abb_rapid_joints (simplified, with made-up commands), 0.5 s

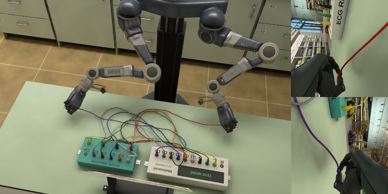R joints -33 61 104 106 -7 -49 -121, 483 -464 53, 14 -70 -70, 99 14 6, 0, tips 18 35 106, 19 58 108, 7 44 64, -9 41 58, -21 40 52. L joints 66 88 -127 117 10 -80 65, 439 397 53, 5 71 -71, -100 1 -6, 0, tips 18 -35 106, 19 -58 108, 6 -43 64, -9 -41 57, -21 -40 52. Torso joints 584. Base. Camera 1362 103 1427, -60 -10 -80, -18 98 1
T_ROB_R: MoveAbsJ [-33.0,60.5,103.5,105.7,-7.4,-49.5,-120.8], v10, fine, tool0;
T_ROB_R: g_MoveTo 0.5;
T_ROB_R: Set_thumb [17.6,35.2,106.0];
T_ROB_R: Set_index [19.1,57.6,107.9];
T_ROB_R: Set_middle [6.5,43.7,64.3];
T_ROB_R: Set_ring [-9.5,40.7,57.5];
T_ROB_R: Set_little [-21.3,40.2,52.3];
T_ROB_L: MoveAbsJ [66.1,87.5,-127.1,116.5,10.1,-80.3,65.0], v10, fine, tool0;
T_ROB_L: g_MoveTo 0.2;
T_ROB_L: Set_thumb [17.5,-35.4,106.1];
T_ROB_L: Set_index [19.1,-57.8,107.7];
T_ROB_L: Set_middle [6.4,-43.3,64.5];
T_ROB_L: Set_ring [-9.4,-40.5,57.4];
T_ROB_L: Set_little [-21.1,-39.7,52.3];
Set_torso [583.7];
Set_base [0.0,0.0,0.0];

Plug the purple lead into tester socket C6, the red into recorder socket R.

T_ROB_R: MoveAbsJ [-32.3,63.2,102.8,106.6,-10.4,-51.0,-120.0], v30, fine, tool0;
T_ROB_R: g_MoveTo 0.0;
T_ROB_R: Set_thumb [18.9,43.3,101.1];
T_ROB_R: Set_index [20.5,49.8,103.1];
T_ROB_R: Set_middle [6.5,44.7,62.8];
T_ROB_R: Set_ring [-10.3,42.5,55.5];
T_ROB_R: Set_little [-21.4,41.5,50.4];
T_ROB_L: MoveAbsJ [66.5,89.1,-125.3,117.8,12.4,-80.2,64.5], v20, fine, tool0;
T_ROB_L: g_MoveTo 0.0;
T_ROB_L: Set_thumb [18.9,-43.5,101.2];
T_ROB_L: Set_index [20.3,-50.0,102.9];
T_ROB_L: Set_middle [6.4,-44.3,63.0];
T_ROB_L: Set_ring [-10.0,-42.1,55.9];
T_ROB_L: Set_little [-21.2,-40.8,51.2];
Set_torso [581.3];
Set_base [-0.2,-0.1,0.0];
